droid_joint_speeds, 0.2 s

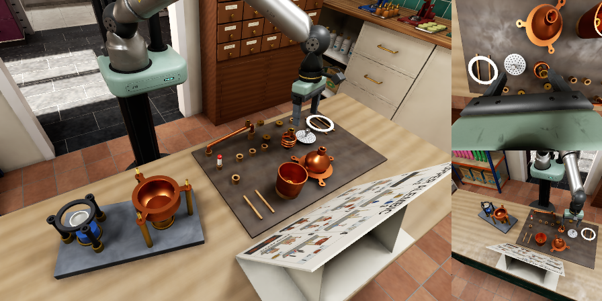R joints -37 55 -5 62 1 54 22, 631 384 128, 16 3 -99, 21 -98 0, 88. Torso joints 583. Base. Camera 1053 -181 588, -61 39 -69, 51 86 4

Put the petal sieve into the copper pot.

[-0.14, 0.39, 0.06, -0.42, -0.04, -0.02, 0.00, 0.20, 0.000, 0.000, 0.000, 0.00]
